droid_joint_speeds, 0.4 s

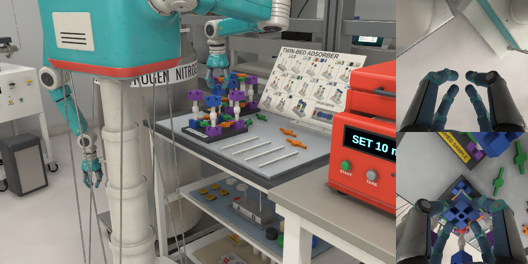R joints 67 39 -79 106 -108 80 6, 391 -123 1027, 1 0 -100, -25 -97 0, 42, tips 0 -27 123, 28 0 123, 0 28 123, -27 0 123. L joints -2 29 -71 50 -160 24 -36, 82 341 592, 0 0 -100, 0 -100 0, 20, tips 0 17 123, 17 0 123, 0 -17 123, -17 0 123. Torso joints 650. Base. Camera -755 -1005 1361, 71 62 -34, 64 -76 -4

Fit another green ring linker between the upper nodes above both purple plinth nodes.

[0.07, 0.20, 0.11, -0.02, 0.17, 0.04, -0.18, 0.63, 0.000, -0.003, 0.000, 0.000, 0.000, 0.000, 0.000, 0.003, 0.000, -0.004, 0.000, 0.000, 0.00, 0.00, 0.00, 0.00, 0.00, 0.00, 0.00, 0.84, 0.000, 0.000, 0.000, 0.000, 0.000, 0.000, 0.000, 0.000, 0.000, 0.000, 0.000, 0.000, 0.000, 0.000, 0.000, 0.000]
